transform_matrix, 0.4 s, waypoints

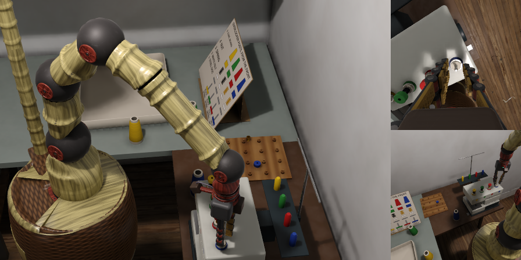R 318 -407 265, 0 1 -100, -73 -69 0, 28. Base. Camera -168 -1185 1521, 33 65 -69, 89 -46 0
matrix: 0.687 -0.727 -0.003 0.318 -0.727 -0.686 0.010 -0.407 -0.009 -0.004 -1.000 0.265; gripper: 0.028
base: 0.000 0.000 0.000

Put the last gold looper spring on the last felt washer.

matrix: 0.714 -0.700 0.002 0.371 -0.700 -0.714 0.015 -0.373 -0.009 -0.012 -1.000 0.309; gripper: 0.020
